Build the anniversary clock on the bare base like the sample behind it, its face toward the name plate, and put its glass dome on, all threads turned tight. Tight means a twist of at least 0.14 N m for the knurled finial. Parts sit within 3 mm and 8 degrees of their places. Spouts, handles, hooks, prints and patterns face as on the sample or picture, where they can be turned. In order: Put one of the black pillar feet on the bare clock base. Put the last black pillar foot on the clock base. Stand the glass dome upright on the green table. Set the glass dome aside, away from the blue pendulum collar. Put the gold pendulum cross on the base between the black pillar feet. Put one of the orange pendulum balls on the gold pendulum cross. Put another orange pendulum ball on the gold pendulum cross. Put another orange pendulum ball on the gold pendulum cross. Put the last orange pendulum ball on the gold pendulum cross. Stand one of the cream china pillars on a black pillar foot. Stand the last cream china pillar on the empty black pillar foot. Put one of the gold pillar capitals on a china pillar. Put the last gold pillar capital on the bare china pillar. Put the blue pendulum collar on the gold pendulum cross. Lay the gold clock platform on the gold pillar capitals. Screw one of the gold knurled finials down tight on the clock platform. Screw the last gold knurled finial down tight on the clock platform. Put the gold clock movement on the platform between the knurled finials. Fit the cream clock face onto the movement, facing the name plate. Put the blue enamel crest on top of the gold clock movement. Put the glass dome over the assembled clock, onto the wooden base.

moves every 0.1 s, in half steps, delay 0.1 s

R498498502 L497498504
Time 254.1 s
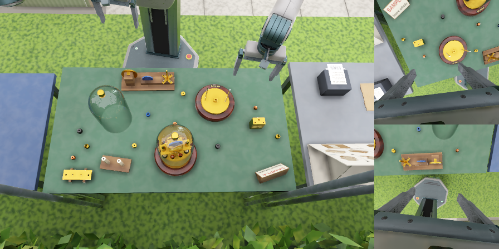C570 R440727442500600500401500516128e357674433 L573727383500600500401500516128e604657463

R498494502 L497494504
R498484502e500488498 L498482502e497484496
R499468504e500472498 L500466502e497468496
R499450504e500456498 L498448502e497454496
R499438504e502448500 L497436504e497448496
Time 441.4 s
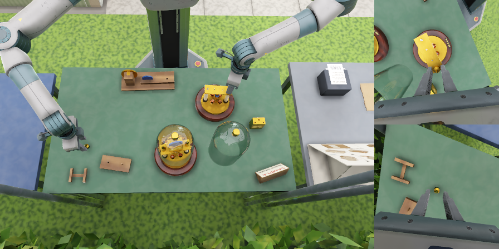C570 R398786329500600500480500598039e354700400 L556758384499600500515500599026e628660420

L501498502500364500500e493492496
L501498502500364500500
L501498502500364500500
L501500502500364500500e493498494
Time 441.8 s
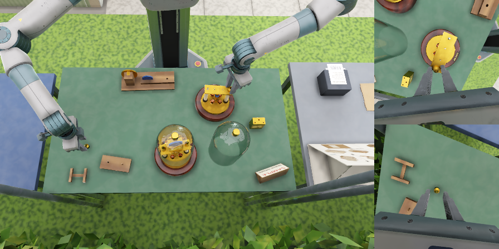C570 R398786329500600500480500598039e354700400 L556758384500600499446500584026e628659420

L501500502500362500500
L500498502500362500500e491492494
L500498502500364500500
L501498502500364500500e495492497
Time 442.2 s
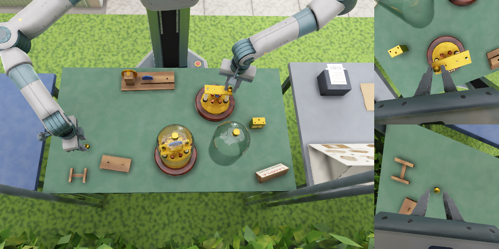C570 R398786329500600500480500598039e354700400 L557758384500600500401500516026e627659419

L501498502500364502500
L501498502500364502500e496494499
L501498502500364500500
L501498502500364500500
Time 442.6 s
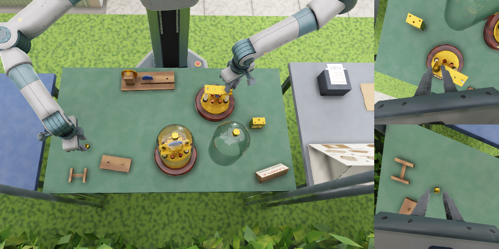C570 R398786329500600500480500598039e354700400 L556758384500600500422500437026e627657419

L500500502500364500500e497494497
L500500502500370502500
L501498502500410500500
L501498504500454500500
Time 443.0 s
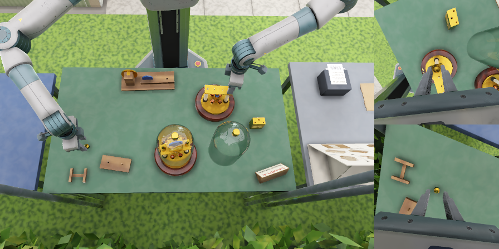C570 R398786329500600500480500598039e354700400 L556758384500600500493500400026e626656419

hold
hold
hold
L501500502500546500474
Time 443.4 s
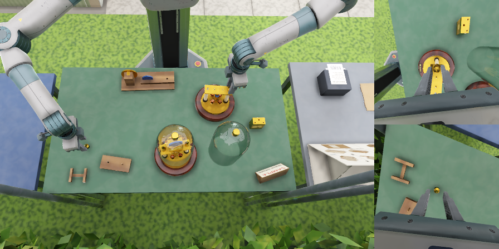C570 R398786329500600500480500598039e354700400 L556758384500600500513500401026e626656419

L501500502500594500500e500504498
L501500502500628500500
L501500502500636500500
L501500502500636500500e502508499
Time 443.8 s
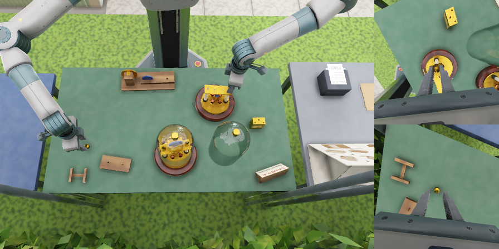C570 R398786329500600500480500598039e354700400 L556758384500600500470500405018e626657419

L501500502500636500500
L501500502500636500500e499504498
L501500502500636500500
L501500502500636500500
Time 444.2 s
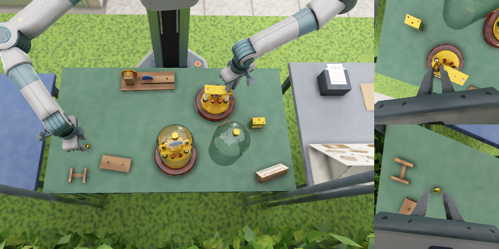C570 R398786329500600500480500598039e354700400 L556758384500600500409500458018e627658419

L501500502500636500500e502508499
L500500502500636500500
L500500502500638500500e497504495
L500500502500638500500
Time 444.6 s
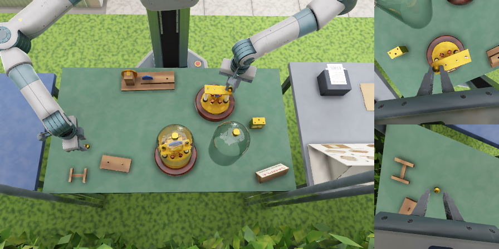C570 R398786329500600500480500598039e354700400 L557758384500600500408500539018e627659419

L500500502500638500500
L500500502500636500500e500506498
L500500502500636502500
L500500502500636502500e502504500
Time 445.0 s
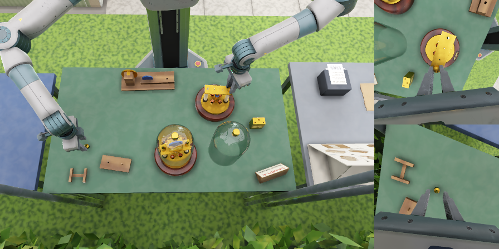C570 R398786329500600500480500598039e354700400 L557758384500600500468500595018e628660419

L500500502500636502500
L500500502500636500500
L500500502500636500500e502506499
L500500502500636500500
